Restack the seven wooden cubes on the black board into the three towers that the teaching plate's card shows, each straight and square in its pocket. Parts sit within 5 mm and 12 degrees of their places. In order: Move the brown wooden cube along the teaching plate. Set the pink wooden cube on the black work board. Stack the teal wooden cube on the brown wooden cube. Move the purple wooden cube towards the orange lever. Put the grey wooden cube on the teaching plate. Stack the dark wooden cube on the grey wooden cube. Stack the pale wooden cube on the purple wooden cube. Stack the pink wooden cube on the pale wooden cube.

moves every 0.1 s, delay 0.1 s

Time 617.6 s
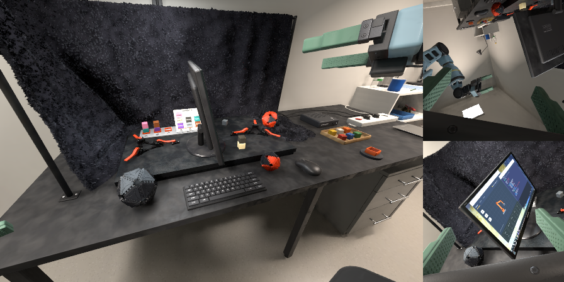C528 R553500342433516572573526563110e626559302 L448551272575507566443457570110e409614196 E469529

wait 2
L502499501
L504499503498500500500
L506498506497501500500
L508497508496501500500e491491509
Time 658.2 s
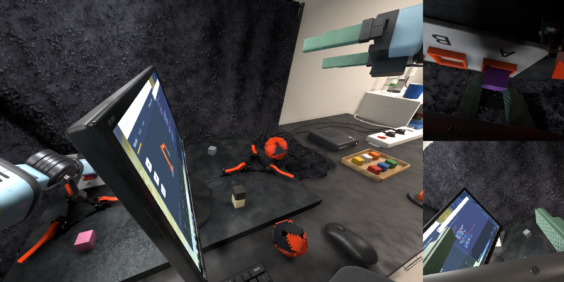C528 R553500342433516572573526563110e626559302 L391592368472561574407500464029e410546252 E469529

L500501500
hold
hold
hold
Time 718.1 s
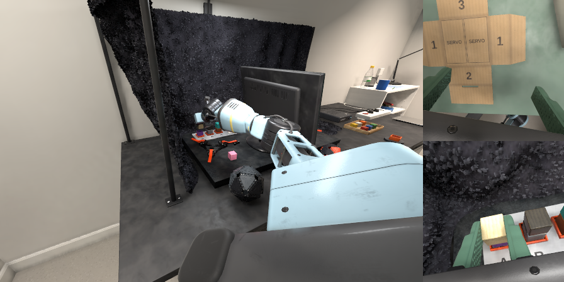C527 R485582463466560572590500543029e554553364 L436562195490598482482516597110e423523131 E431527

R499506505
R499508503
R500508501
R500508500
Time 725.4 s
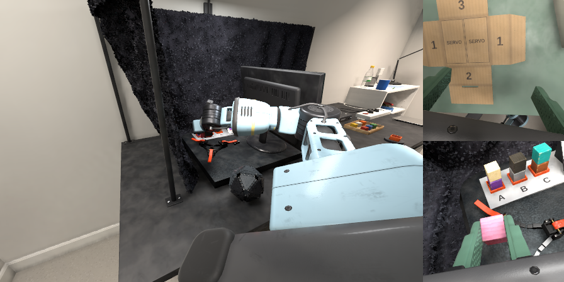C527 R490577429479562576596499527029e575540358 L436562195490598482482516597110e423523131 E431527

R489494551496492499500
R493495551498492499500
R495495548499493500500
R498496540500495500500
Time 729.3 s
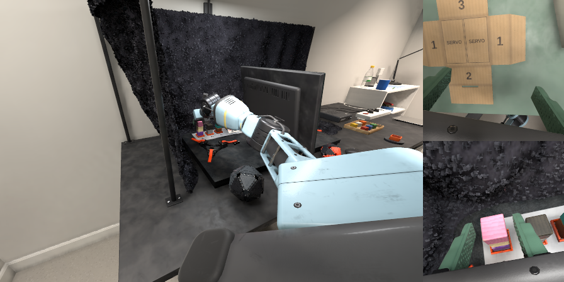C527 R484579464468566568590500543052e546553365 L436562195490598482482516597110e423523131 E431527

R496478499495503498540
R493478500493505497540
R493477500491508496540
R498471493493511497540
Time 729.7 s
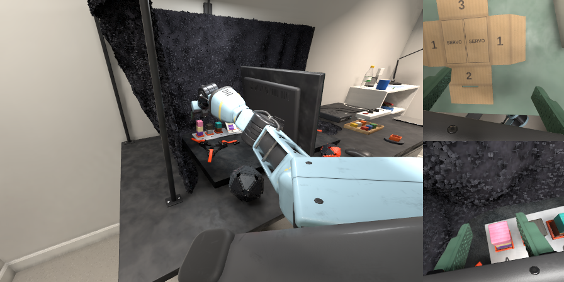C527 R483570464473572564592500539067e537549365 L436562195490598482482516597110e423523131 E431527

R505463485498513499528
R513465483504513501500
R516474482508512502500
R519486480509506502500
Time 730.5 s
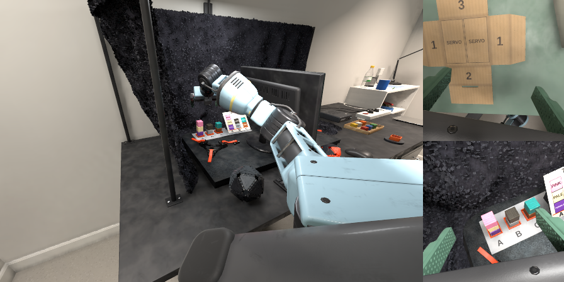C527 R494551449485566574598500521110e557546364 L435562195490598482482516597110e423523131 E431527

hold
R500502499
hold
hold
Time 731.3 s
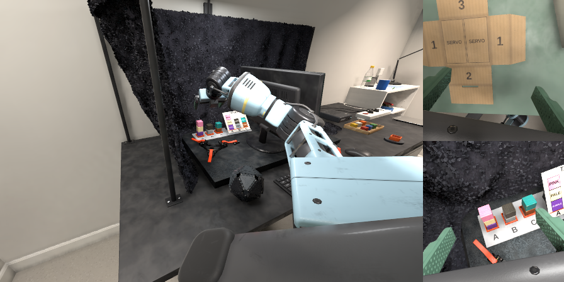C527 R497552446479564574596500527110e566544362 L436562195490598482482516597110e423523131 E431527

hold
hold
hold
hold
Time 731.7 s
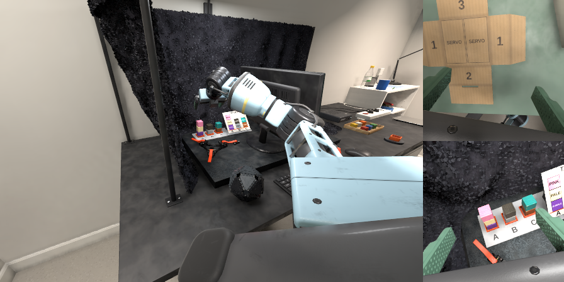C527 R497552446479564574596500527110e566544362 L436562195490598482482516597110e423523131 E431527

done
